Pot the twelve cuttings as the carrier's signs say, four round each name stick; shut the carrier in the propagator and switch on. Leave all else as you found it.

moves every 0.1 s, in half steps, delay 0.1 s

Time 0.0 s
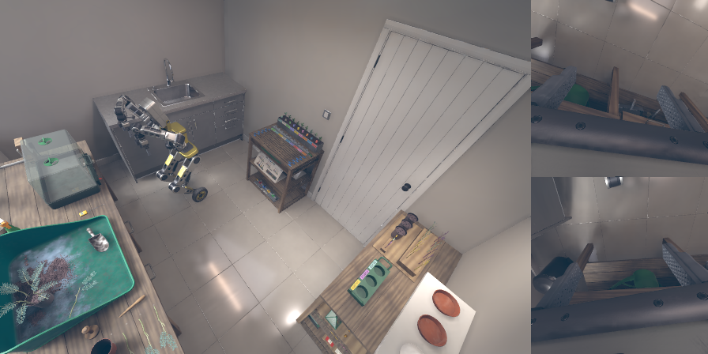C547 R229821646500600500576500435110e205781712 L291813586500600500576500435110e358781594

hold
R500498500 L500498500
R500490500e500490500 L500490500e500490500
R500480500e500480500 L500480500e500480500
R500472500e500470500 L500472500e500470500
R500466500e500464500 L500466500e500464500
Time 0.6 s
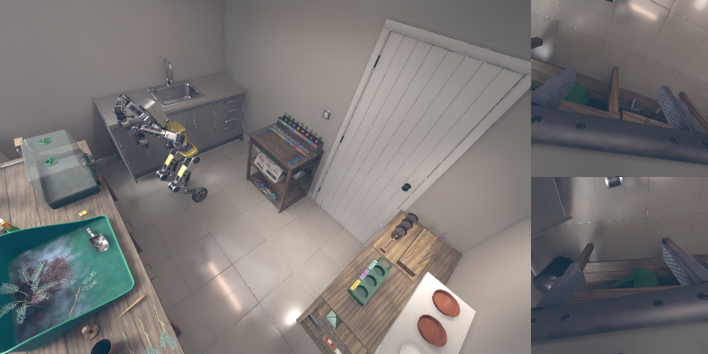C547 R229818646500600500576500435110e205779712 L291810586500600500576500435110e358779595

R500456500e500458500 L500456500e498458501
R500448500e502456499 L500448500e497454503
R500450500e502456499 L500450500e497456503
R500458500e500458500 L500456500e500458500
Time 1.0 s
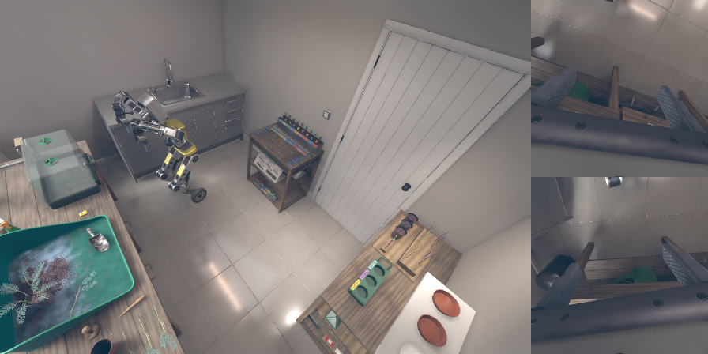C547 R229809646500600500576500435110e206770712 L291801586500600500576500434110e358771595

R500458500e500458500 L500458500e500458500
R500460500e500458500 L500460500e500458500
R500458500e500458500 L500460500e500460500
R500458500e499460498 L500458500e500460500
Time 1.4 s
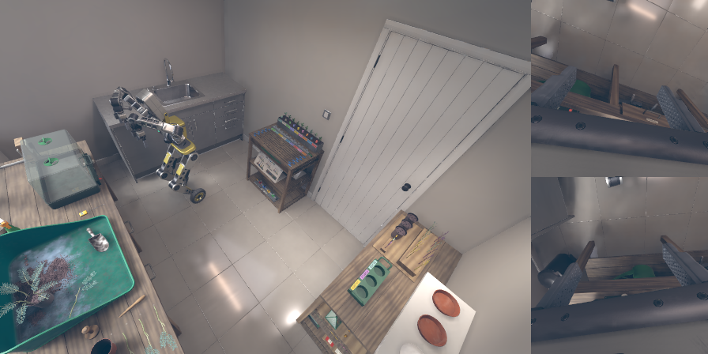C547 R229799646500600500576500435110e206761712 L290792586500600500576500434110e358762595

R500458500e499460498 L500458500e500460500
R500462500e500460500 L500460500e500460500
R500464500e500460500 L500462500e502460499
R500460500e500458500 L500460500e500460500
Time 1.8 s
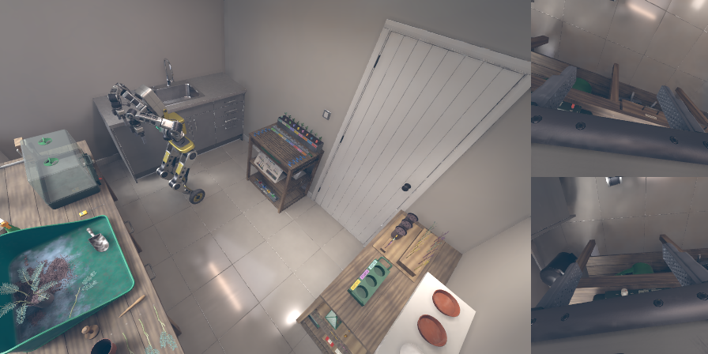C547 R229791646500600500576500435110e206752712 L290783586500600500576500435110e358753595

R500458500e500458500 L500460500e500460500
R500460500e500460500 L500462500e502460499
R500460500e500460500 L500460500e500460500
R500462500e500460500 L500460500e500460500
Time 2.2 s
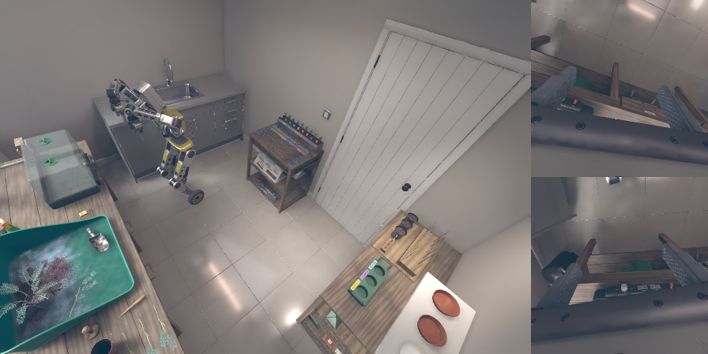C547 R229782646500600500576500435110e206743712 L290774586500600500576500434110e358744595

R500460500e500460500 L500460500e500460500
R500460500e500460500 L500460500e500460500
R500460500e500460500 L500460500e500460500
R500462500e500460500 L500462500e500460500
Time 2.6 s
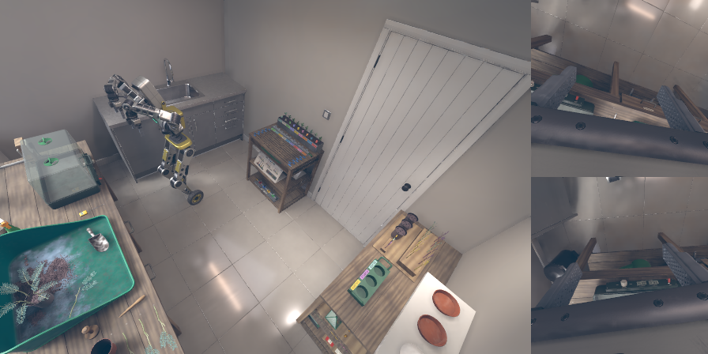C547 R229773646500600500576500435110e206735712 L291765586500600500576500435110e358735595

R500462500e500460500 L500462500e500460500
R500460500e500460500 L500460500e500460500
R500460500e500460500 L500460500e500460500
R500460500e500460500 L500460500e500460500
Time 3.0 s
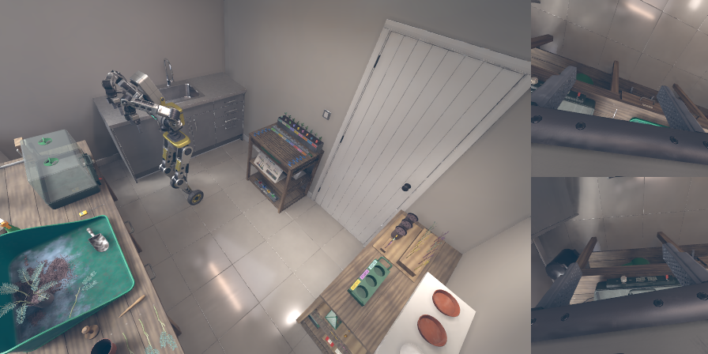C547 R229765646500600500576500435110e206726712 L290757586500600500576500434110e358727595

R500464500e498462501 L500464500e501462497
R500472500e496462501 L500472500e505464496
R500482500e498474501 L500482500e503474497
R500492500
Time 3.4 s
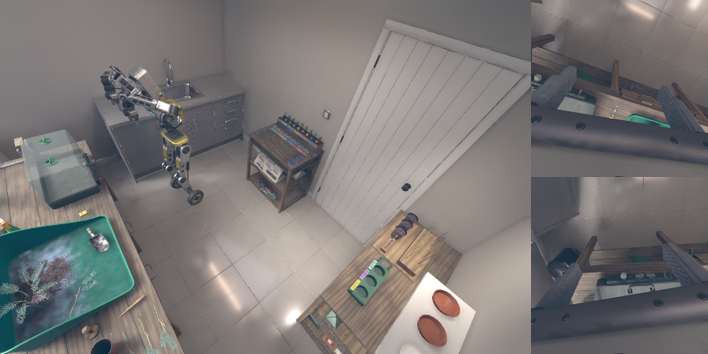C547 R229757646500600500576500435110e206718712 L291749586500600500576500434110e358719595

hold
hold
hold
R510504492498506494460
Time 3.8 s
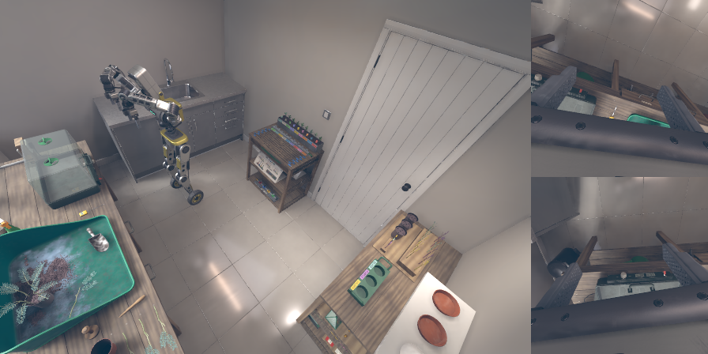C547 R229757646500600500576500435110e205716712 L291749586500600500576500435110e358717594

R522514480497516488460
R540528465495530476460
R554536451493542466465e495506481
R562538443493548460500e494506479
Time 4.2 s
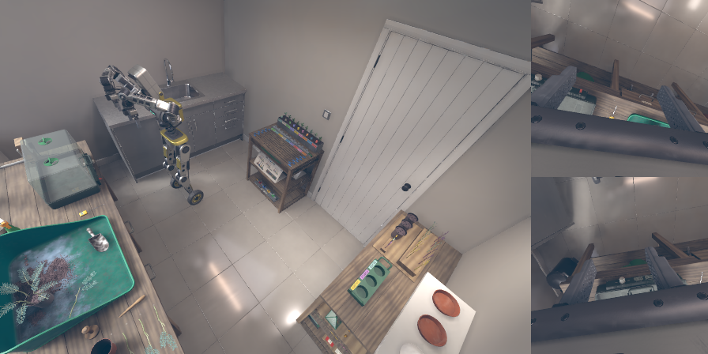C547 R234760642509600497567492426053e205717710 L291749586500600500576500435110e358717594

R563534443496552458500
R560530444498554458500
R555526444500554457500
R550522446504554455500e493510483
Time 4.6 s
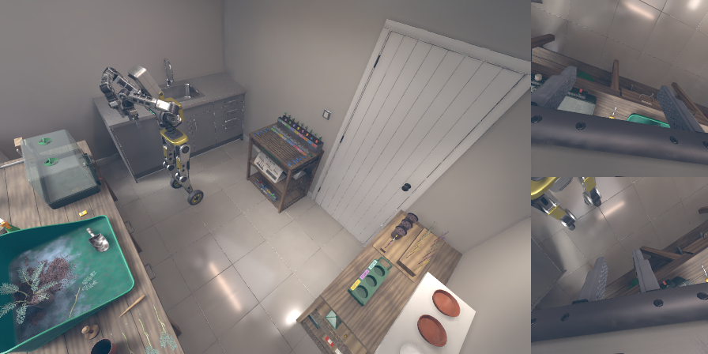C547 R247767630535593486530475408035e203719705 L291749586500600500576500435110e358717594

R544518448507554457500
R540514448509556458500
R535512447509554458500
R529512448511552457500
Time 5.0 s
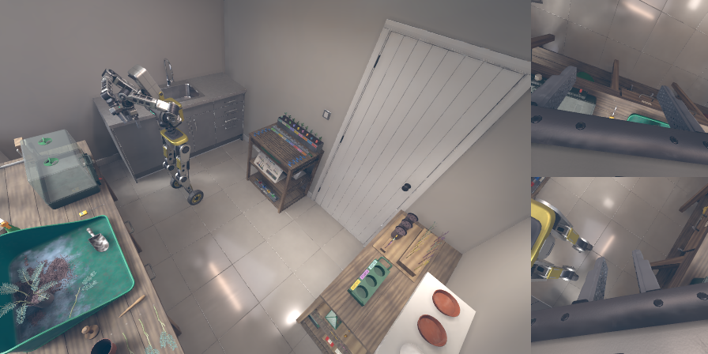C547 R257771619554580472484477404035e202721701 L291749586500600500576500435110e358717594

R524512452513552456500
R520512453515552457500e500504483
R516512453517552457500e503502481
R512514454518550458500
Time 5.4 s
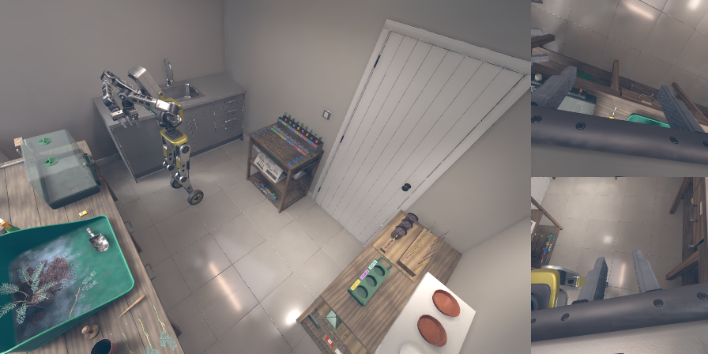C547 R262774608563564456444498417035e201723697 L290748586500600500576500434110e358717594

R508516456518550458500
R505518457520550458500
R502520461520550458500
R498524462521550460500
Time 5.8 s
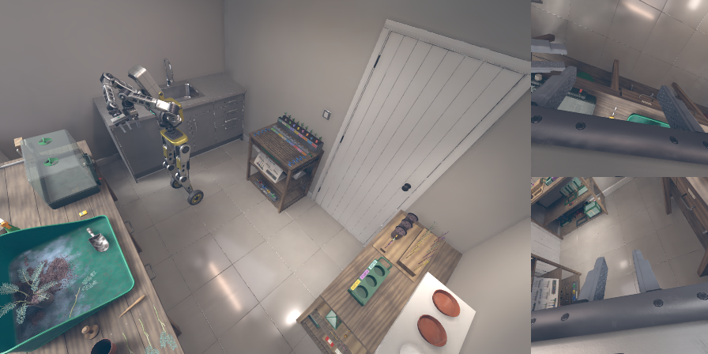C547 R264777598561552440422530445035e201725692 L290749586500600500576500435110e358717594

R495528465522550459500
R495532470522550459500
R494536474521550460500
R491540478521550461500
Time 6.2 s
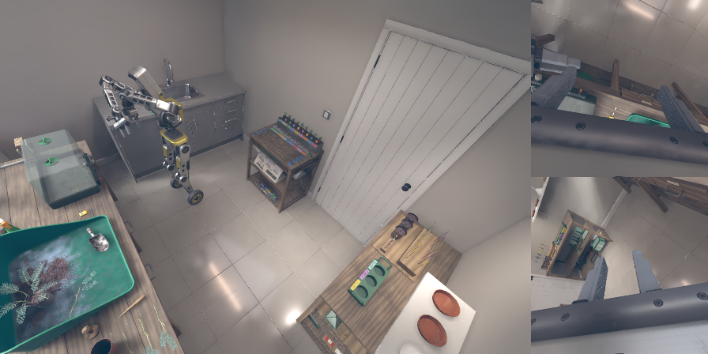C547 R264783591552545427422561482035e200729686 L291749586500600500576500435110e358717594

R491544482523550461500
R491548488523550461500
R491554495524552463500
R490558502523554465500
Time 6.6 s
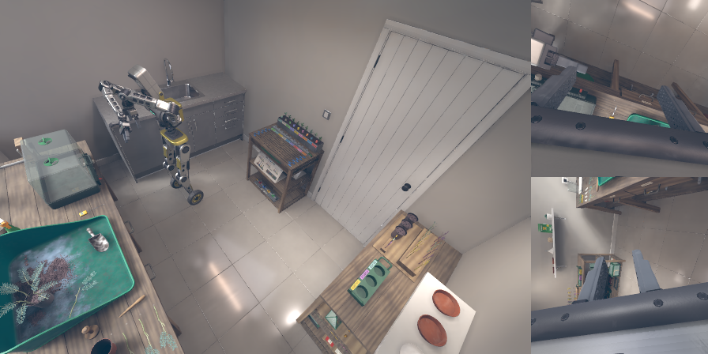C547 R262793587536545418444581520035e199736680 L291748586500600500576500435110e358717594

R493560509523554465500
R492564518524554467500
R493568526523556472500
R496570538522560474500
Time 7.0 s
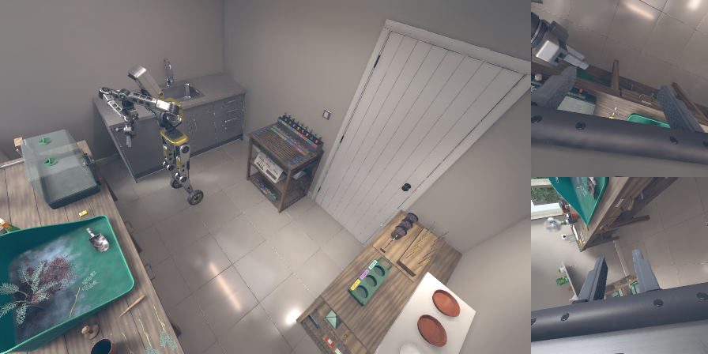C547 R260806589515553416481584550035e198746672 L291748586500600500576500435110e358717594

R496568549519562477500
R495566562519562482500e529544454
R493564574516564487500e537544451
R492556589512566493500e544550448
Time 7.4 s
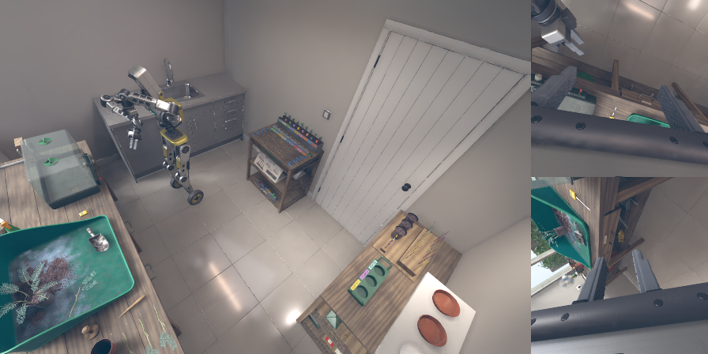C547 R259821599489565425522576562035e202757662 L290749586500600500576500435110e358717594

R492546600509566501500e554554446
R491528602501560508500e569536447
R490512594497550514500e582504451
R490500568495536515500e569482462
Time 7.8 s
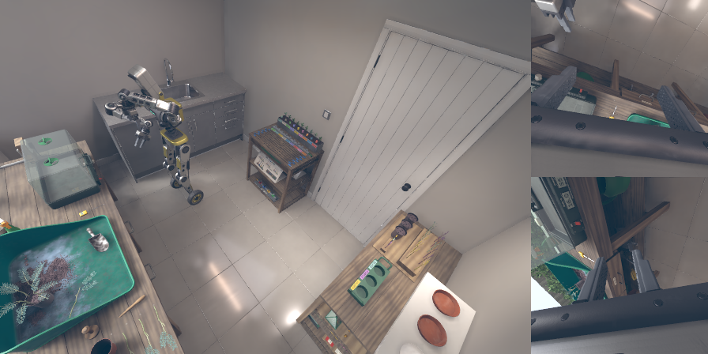C547 R258831619459569441549572549035e213767651 L290749586500600500576500435110e358717594

R493496543495522510500e549480476
R495498521e524488490
R498500505501504502500e509494496
hold
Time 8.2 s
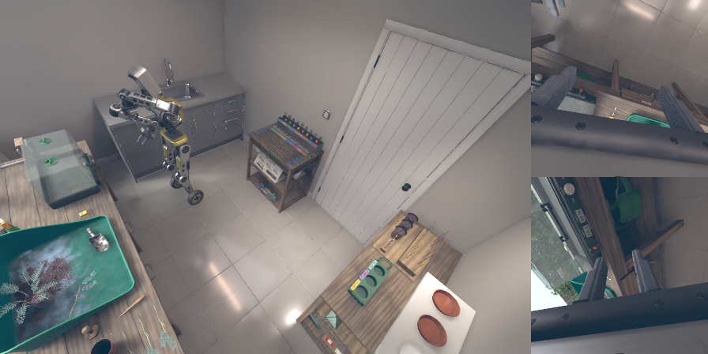C547 R257830630444564447552577537035e224764646 L291748586500600500576500435110e358717594

hold
hold
L501500497
L504498494498502501500
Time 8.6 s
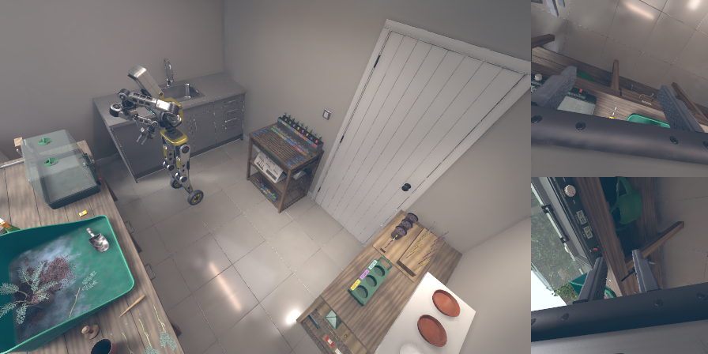C547 R257831630443564448552577538035e225764645 L291749586500600500576500434110e358717594

L508498488495502504500
L512496480493502505500e518502508
L516496474491504506500e522500513
L520494469488506509500e529502514
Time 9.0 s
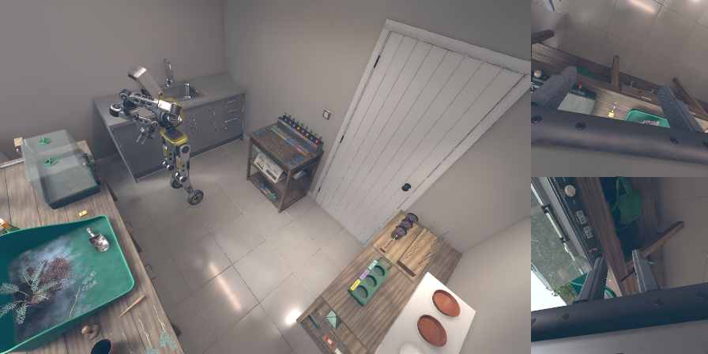C547 R257831630443564448552577538035e225764645 L292748583497600496575500433110e361718595

L526494462487508510500e535508512
L532494455484510508500e539510512
L537494451482510509500e543512515
L540492450480512510500e548516518
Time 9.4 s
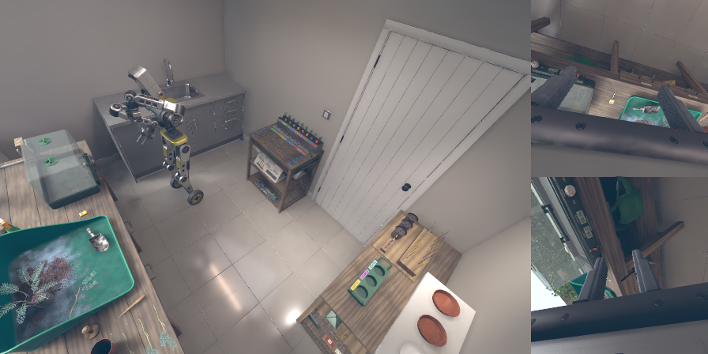C547 R257830630443564448552577538035e224764645 L298747575490599486570497429110e368719598

L545494446478514509500e550522517
L550496442475516508500e552526516
L554498440474520506500e553532515
L556502439474522504500e553536515
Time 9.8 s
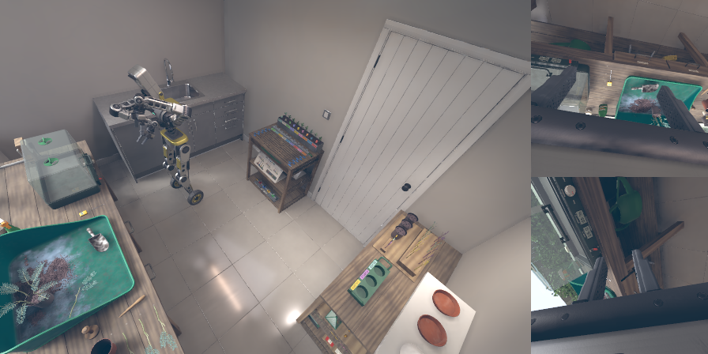C547 R257831630443564448552577538035e224764646 L308746563481594472562489422110e378724601

L556506439471524503500e553542514
L554510440470526501500e551550510
L549514440467530498500e545554506
L544518442466532496500e540558504
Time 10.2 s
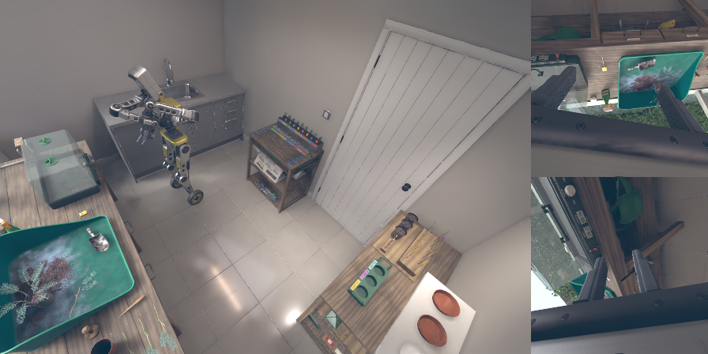C547 R257831630443564448552577538035e224764645 L320747550472586457547473416110e390733603

L534522446465534492500e534560499
L523526448463538489500e528564493
L510528449462540485500e521564487
L499528453460540481500
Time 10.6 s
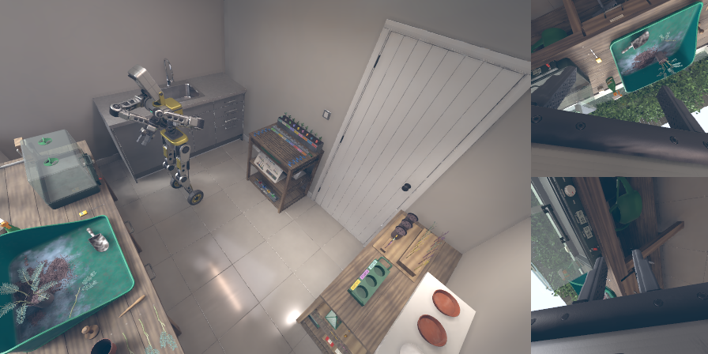C547 R257831630443564448552577538035e224764645 L326752538463574444522449417110e397746603

L489530457459538478500
L480532461460536475500e501554480
L475532463464534473500e494552474
L470534467465532471500e490542474
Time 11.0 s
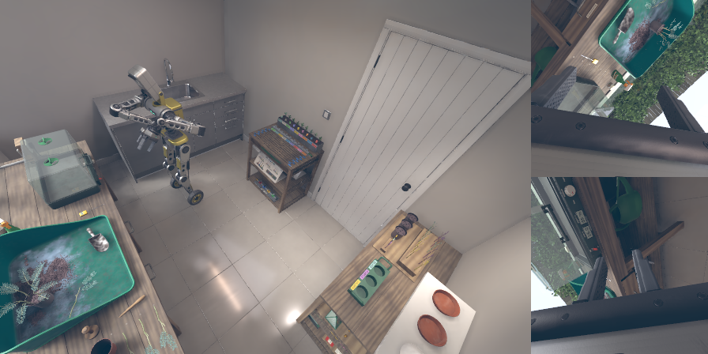C547 R257831630443564448552577538035e225764645 L323759529457563435490425434110e399759599

L467534472467528470500e488536475
L463532478469526469500e486530475
L460528481468526468500e486522475
L456524485468526468500e484516476
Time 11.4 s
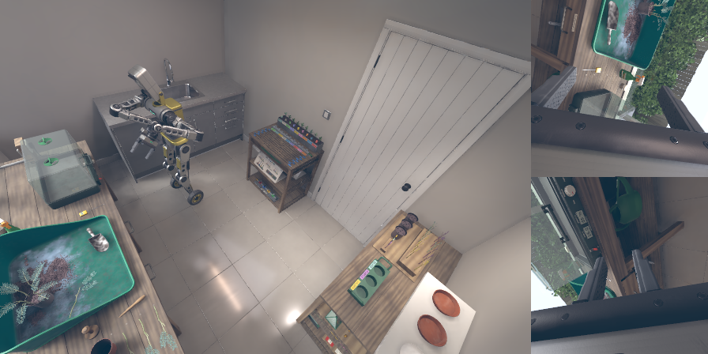C547 R257831630443564448552577538035e224764645 L316766523456556430460418460110e396767594

L453518489468526468500e480514478
L450516494466528468500
L447512497465528466500
L447506502465526466500e475510475
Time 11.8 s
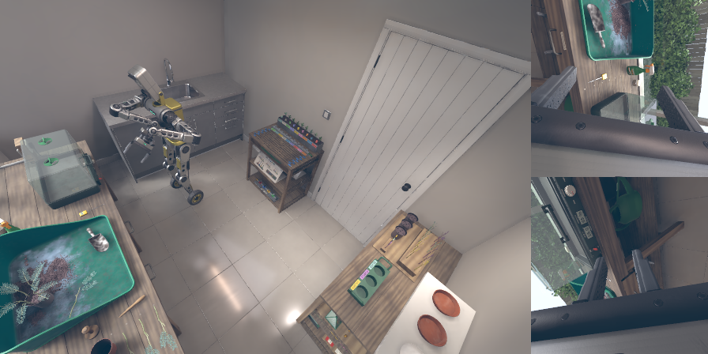C547 R257831630443564448552577538035e224764645 L305769521454548425435424491110e392770589

L446502504466526468500
Re501500502 L451500506467524470500e483488485
Re501502502 L452500510467522470500e485480489
Re501500502 L451494511462524468500e484480487
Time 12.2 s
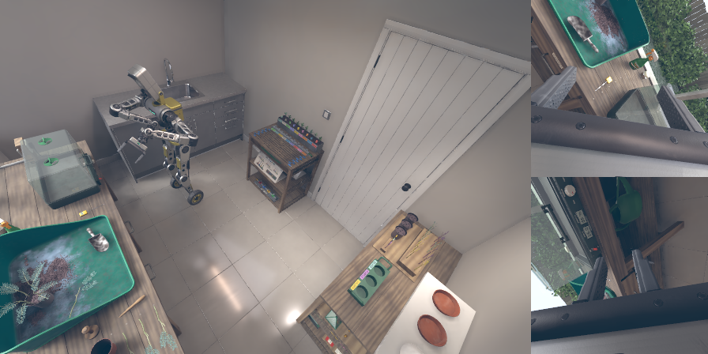C547 R257831630443564448552577538035e225764645 L295770521451541423422441519110e387772584

L448496514460526464500e480484487
L456494513466522468500e482486488
L465496514473518474500e488486492
L471496514474516478500e489488494
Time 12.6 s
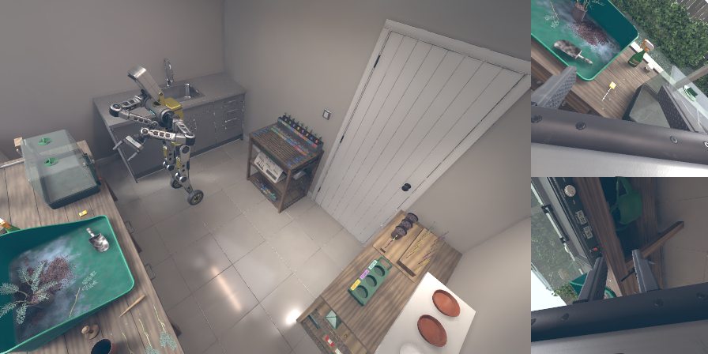C547 R257831630443564448552577538035e225764645 L285769524446532422416468544110e384768581

L475494512476514482500e490486495
L478496509478512483500
L482496509483510485500
L484498508486508486500
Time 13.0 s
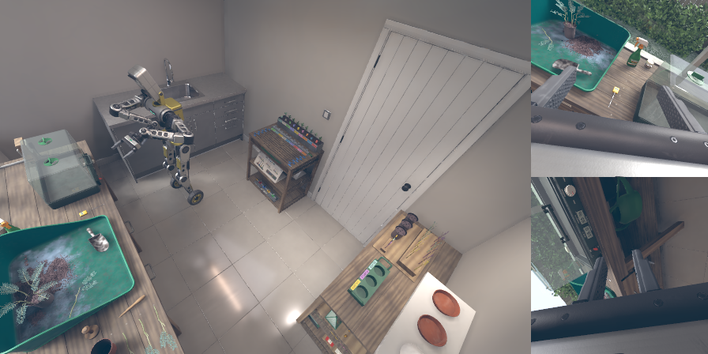C547 R257831630443564448552577538035e225763645 L280767527443527422418489556110e382765580

L488496507487506490500e495490498
L491498504491504493500
hold
L498500501499502498500
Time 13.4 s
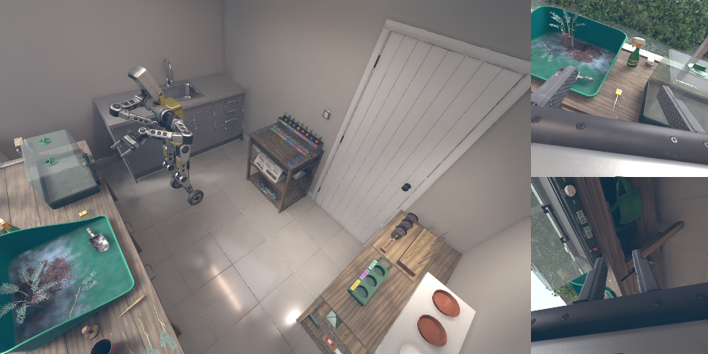C547 R257831630443564448552577538035e225763645 L278767528442524423420499560110e381764580

L500500500
hold
hold
B501500499
B504500492
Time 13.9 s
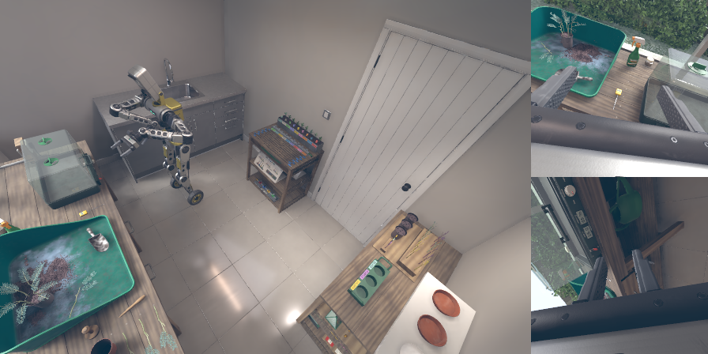C547 R257831630443564448552577538035e225763645 L277767528441525423421500561110e381764580

B511500480
B519499467
L493502498 B527499455
R496502500 B533499444
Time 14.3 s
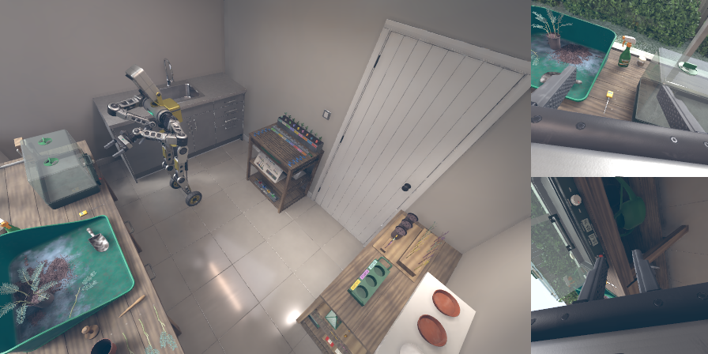C547 R249830629440564452554577534035e220763647 L263767526436524427425500566110e372764573

B537498435
R498500501 B541497428
L496500501 B543497425
B544497424
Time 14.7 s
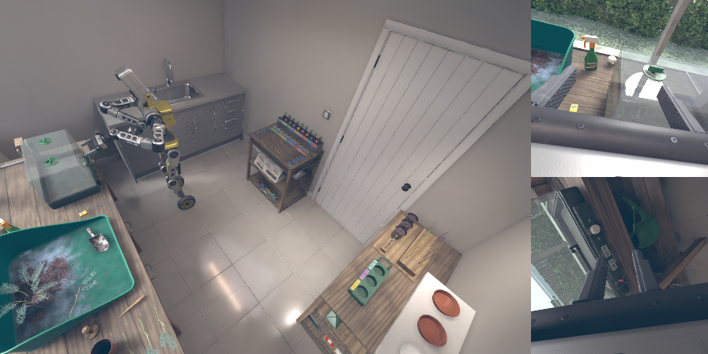C547 R227830630431564465560577522035e202763653 L220767527423525441440500580110e338764551

B543497425
B541497428
B537497434
B532498443
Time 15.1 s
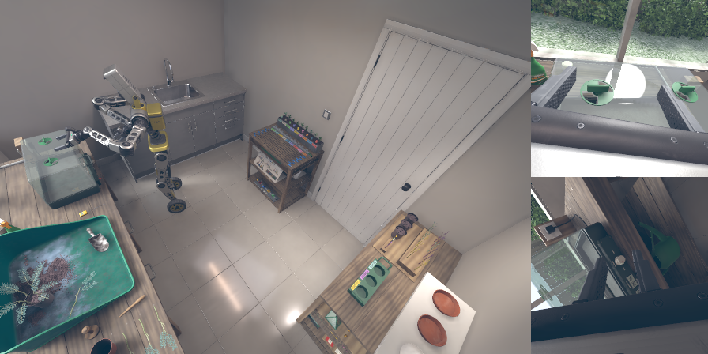C547 R203831636426564481564577509035e184763664 L173767537412525460458500591110e293764534

B527499453
L504498500 B520499465
B512500478
L506498500 B505500491
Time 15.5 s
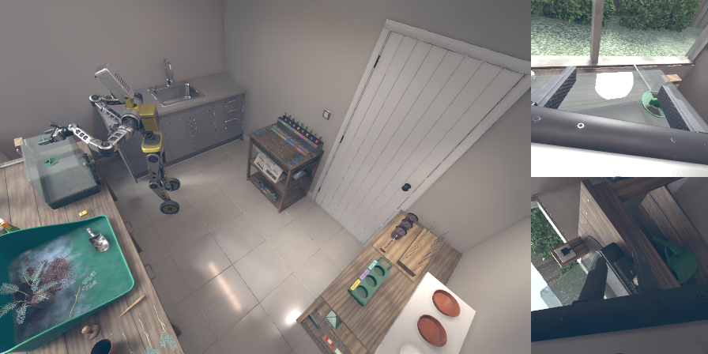C547 R189831642424564491564577500035e173763673 L147767548407525471470500596110e263764529

R504498499 L507498497 B503500505
B506500518
B512500530
R499502498 L499502496 B517501541
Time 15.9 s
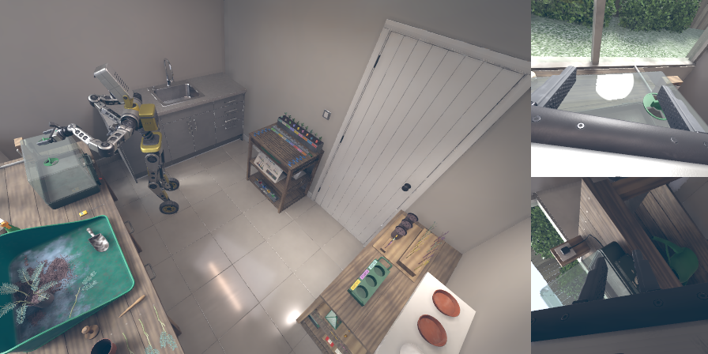C547 R188830640424564489564577502035e171763672 L149767544408524469468500595110e262764529

B521501552
R501500497 L503500497 B525501561
B527502568
L500500500500498500500 B529502573
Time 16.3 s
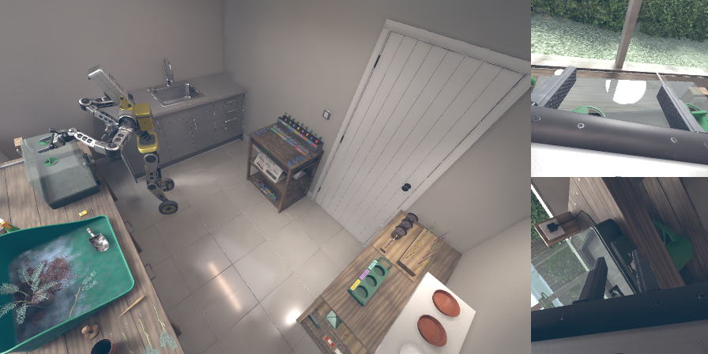C547 R184830625427564477563577512035e162764656 L160767524414524455453500588110e273764528

R499500498500498500500 B530502577
B531502578
B531502577
B529502574
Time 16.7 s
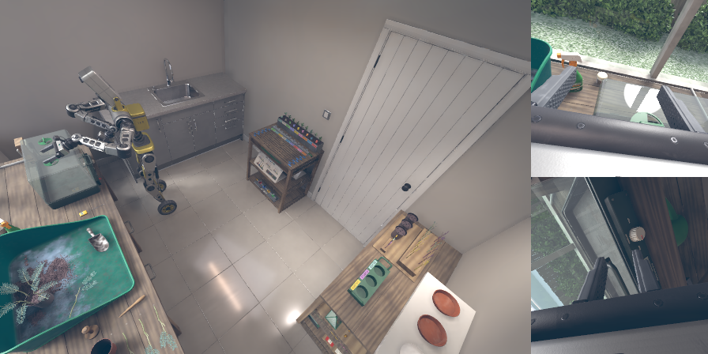C547 R181830604434564460558577527035e153763630 L182767500427524436434500575110e291764530

B527502569
B524502562
L500500500 B521501553
B517501543
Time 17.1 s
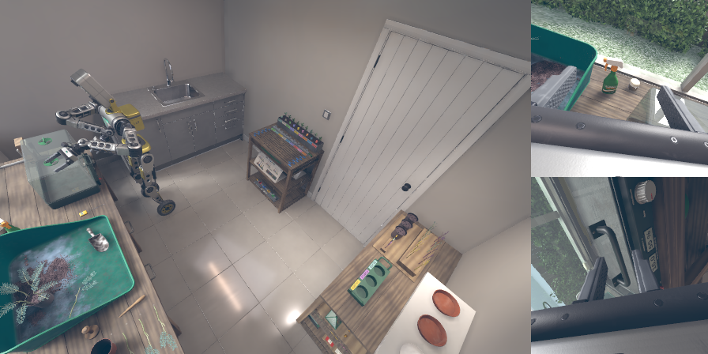C547 R183831585443564448552577538035e151763604 L204767484442525423420500560110e306764535

L498500501 B512500531
R501500502 B507500519
hold
R499500503500502500500 L496498501
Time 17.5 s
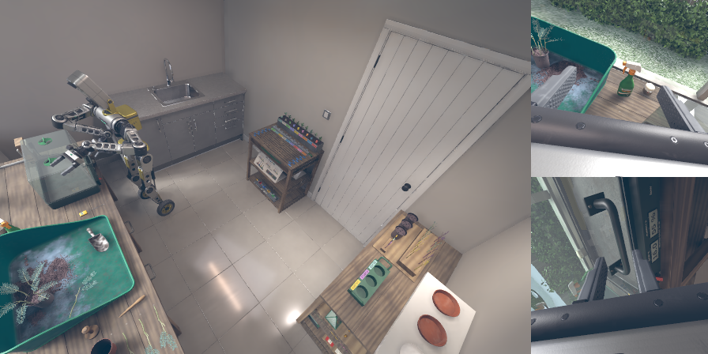C547 R185831578448564443549577542035e152763592 L214767478448525418415500553110e313764538

L498500501500502500500
hold
hold
L500500500
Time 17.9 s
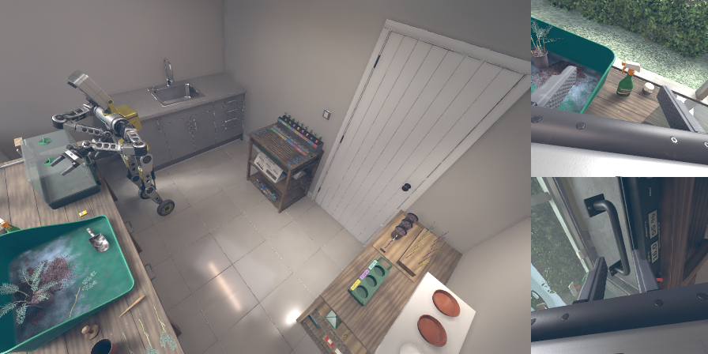C547 R185831579447564444549577542035e152764592 L214767479447524419416500554110e313764538

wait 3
R496506495
R490514491
R481526484
R477532479
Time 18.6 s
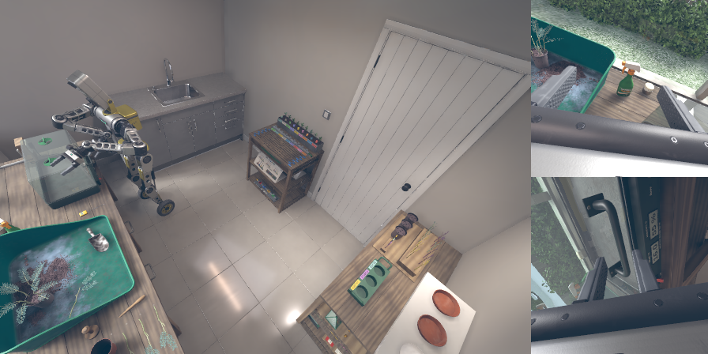C547 R184832578447564444549577541035e151764592 L214767479447525419416500554110e313764538

R476532477
R479526480
R485520484
R489514487
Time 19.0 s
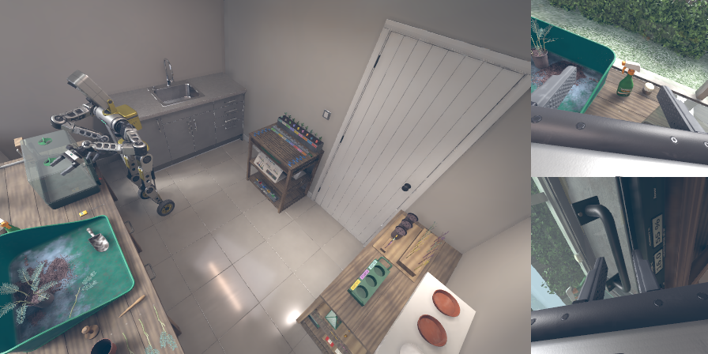C547 R179838573447564444549577541035e148765593 L214767479447525419416500554110e313764538

hold
hold
R500500500
hold
R500500500500498500474
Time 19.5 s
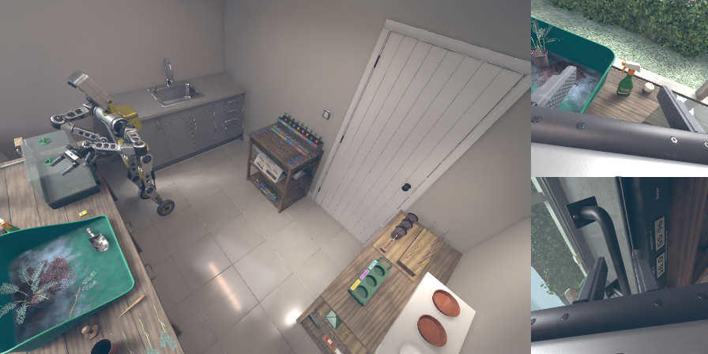C547 R178840571447564444549577542035e147766593 L214767479447525419416500554110e313764538

hold
R500500500500500500500
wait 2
R500500500500500500497
R500498500500500500505
R499488498
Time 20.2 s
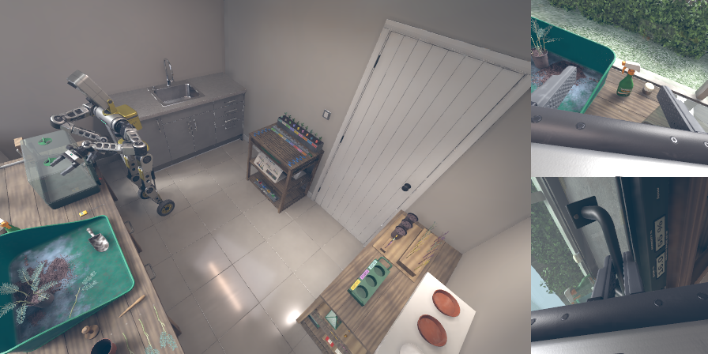C547 R178840571448564444549577542012e147766593 L214767479447525419416500554110e313764538

R497472497499502503500
R490446491496504506500
R484422487495504509500e493442514
R477406479494504511500e500408522
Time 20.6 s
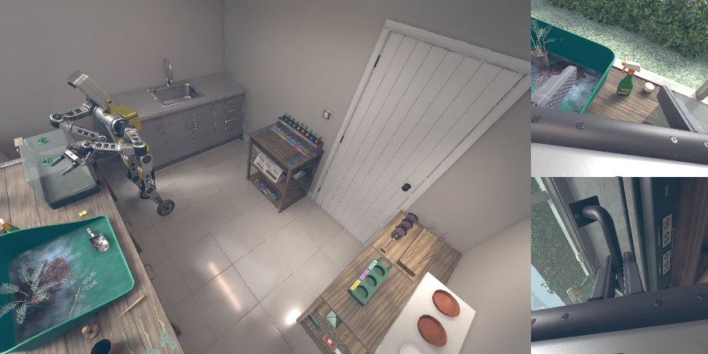C547 R177835571446563444548578541012e145762594 L214767479447525419416500554110e313764538

R470400473494506513500e508392531
R463400467494506513500e504394543
R457402463494504511500e492414550
R453406458492504512500
